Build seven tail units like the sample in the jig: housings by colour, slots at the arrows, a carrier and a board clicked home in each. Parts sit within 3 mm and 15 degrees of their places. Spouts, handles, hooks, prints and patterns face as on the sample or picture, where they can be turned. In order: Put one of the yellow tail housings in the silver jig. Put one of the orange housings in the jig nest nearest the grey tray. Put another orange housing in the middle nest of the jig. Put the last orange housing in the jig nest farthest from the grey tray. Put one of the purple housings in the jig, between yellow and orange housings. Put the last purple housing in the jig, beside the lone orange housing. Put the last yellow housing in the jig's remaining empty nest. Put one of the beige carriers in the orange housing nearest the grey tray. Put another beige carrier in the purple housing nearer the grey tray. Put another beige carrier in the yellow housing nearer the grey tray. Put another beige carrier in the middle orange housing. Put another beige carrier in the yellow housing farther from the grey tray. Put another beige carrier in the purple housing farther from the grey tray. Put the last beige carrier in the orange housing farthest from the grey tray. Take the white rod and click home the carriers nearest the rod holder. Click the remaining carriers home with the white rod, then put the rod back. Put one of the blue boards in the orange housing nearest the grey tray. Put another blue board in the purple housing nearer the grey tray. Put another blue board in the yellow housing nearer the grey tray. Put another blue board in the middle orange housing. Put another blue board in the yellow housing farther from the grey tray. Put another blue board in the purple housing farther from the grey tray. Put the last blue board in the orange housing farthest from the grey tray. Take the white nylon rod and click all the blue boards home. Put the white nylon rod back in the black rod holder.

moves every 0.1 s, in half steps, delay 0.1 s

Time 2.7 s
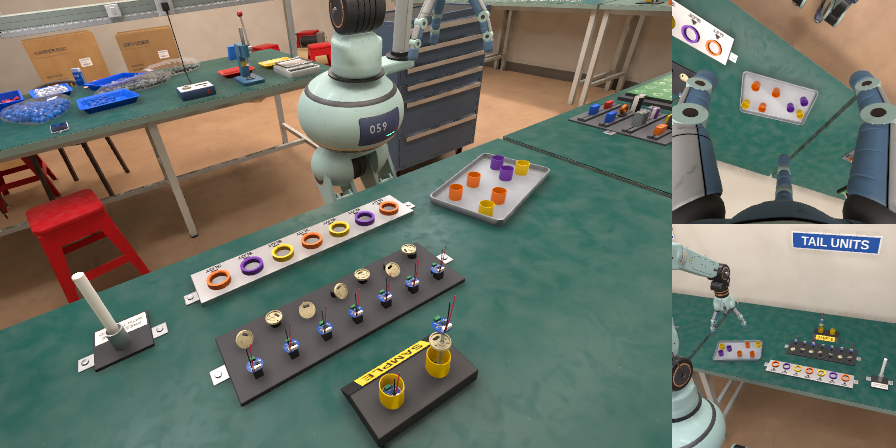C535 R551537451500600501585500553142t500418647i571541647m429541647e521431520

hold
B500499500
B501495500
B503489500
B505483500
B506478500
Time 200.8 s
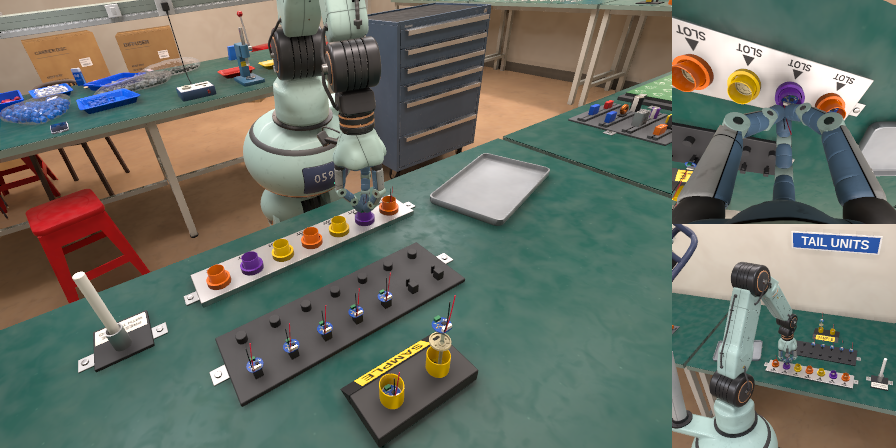C535 R505594403502600499596499527001t500493646i508504647m492504647e493461452

Rt500499500i501501500m499501500
Rt500496500i503502500m497502500
Rt500494500i505503500m495503500
Rt500494500
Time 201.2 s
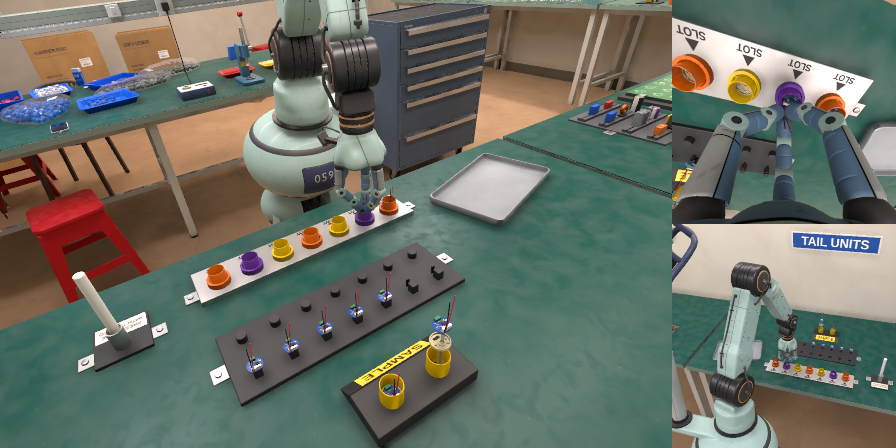C535 R505594403502600499596499527004t500490646i509505647m491505647e493461452

hold
hold
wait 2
R500498500
R500482500
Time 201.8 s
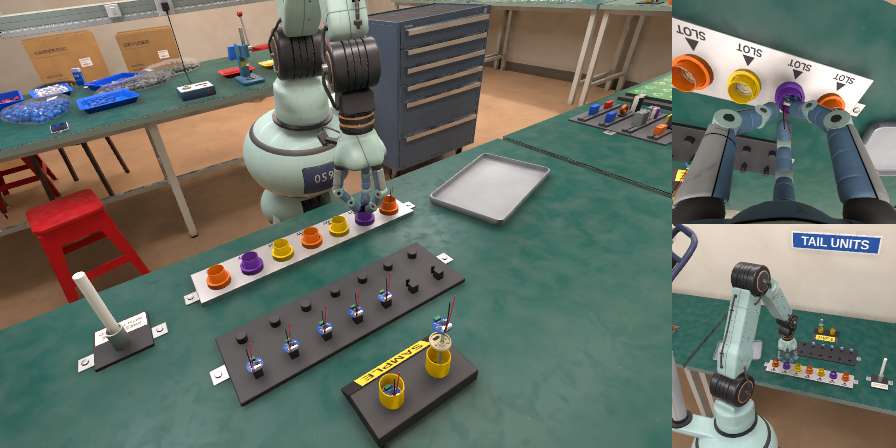C535 R505594403502600499596499527013t500486646i513508647m487507647e493461452

R502464498t500498501i501500500m499501500
R501446494
R502440486t500499500
R503456457500498502500
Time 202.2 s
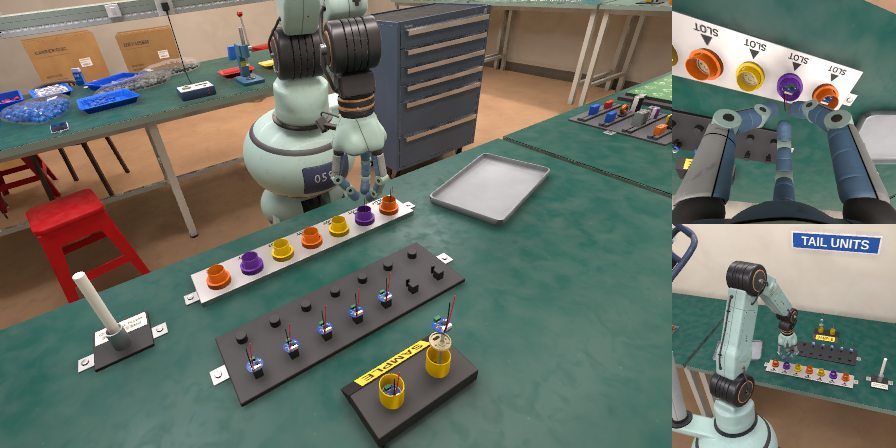C535 R506585402502600499596499527015t500484647i514508647m486508647e491458457

R507478426500496502500
R510490395502496500500
R513490378500496500500
R514488370500496500500
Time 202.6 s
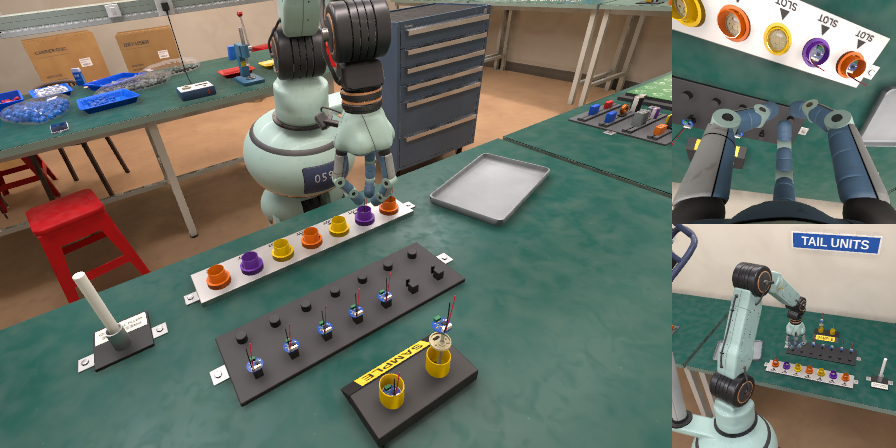C535 R507580384501600500596499530016t500484646i514508647m486508647e492461451

R514488370500496502500
R511490380498496500500
R510490397498496500500
R507492422498496500500
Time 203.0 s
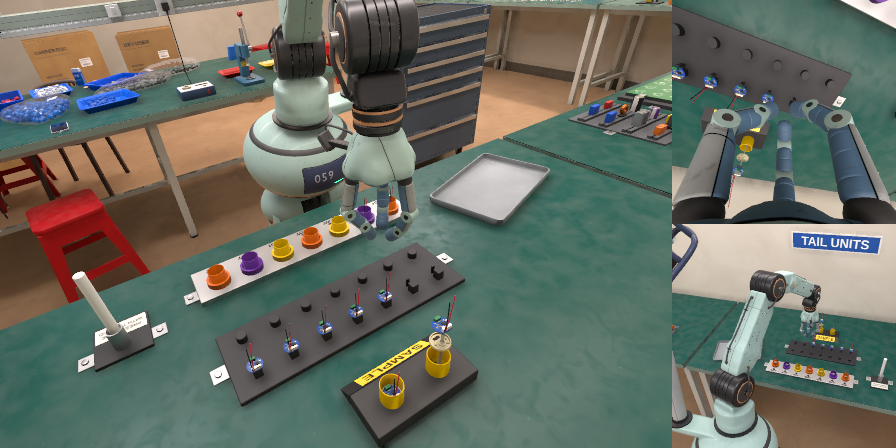C535 R510578357500600501595499532016t500484646i514508647m486508647e494474434

R504498444
R503500471
hold
hold
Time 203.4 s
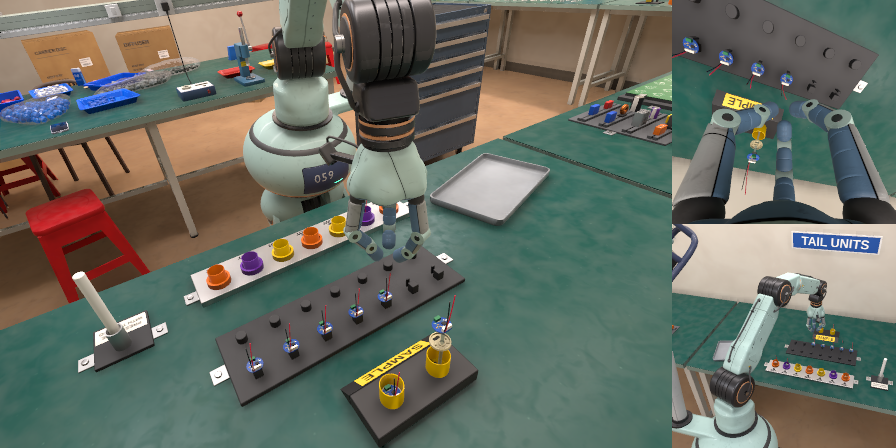C535 R511577347500600501594500534016t500484646i514508647m486508647e495483426

hold
R500540500
R498574502
R498570500
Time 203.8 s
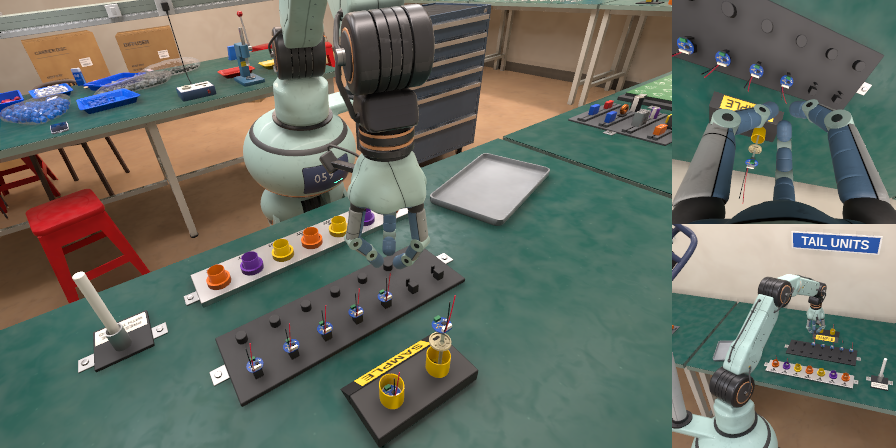C535 R511583347500600500594500534016t500484646i514508647m486508647e495484425

R498542498
R498528498
R498522498
R498516500
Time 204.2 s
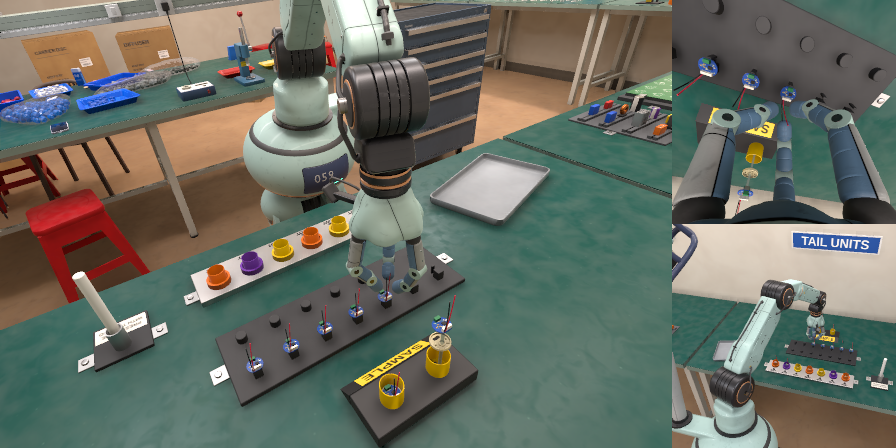C535 R510593347500600500594500534016t500484646i514508647m486508647e495489422

R498510500
hold
hold
Rt500505500i495497499m505497499
hold
